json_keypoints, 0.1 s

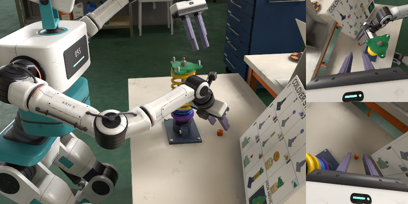R 644 40 53, 35 50 -79, 82 -57 -1, 48. L 559 150 311, 35 -32 -88, -77 -64 -7, 35. Base. Camera 574 -985 670, -15 87 -46, 99 16 -2
{"right": {"points": [602.6, -20.1, 148.3, 616.6, 59.8, 53.6, 672.0, 21.0, 53.2]}, "left": {"points": [516.6, 188.8, 416.6, 537.5, 132.6, 309.1, 579.8, 167.6, 313.1]}, "base": [0.0, 0.0, 0.000]}

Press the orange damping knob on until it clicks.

{"right": {"points": [602.6, -20.4, 148.2, 616.7, 59.5, 53.6, 672.1, 20.7, 53.2]}, "left": {"points": [520.9, 198.4, 396.4, 555.5, 138.8, 294.3, 589.1, 182.4, 295.1]}}
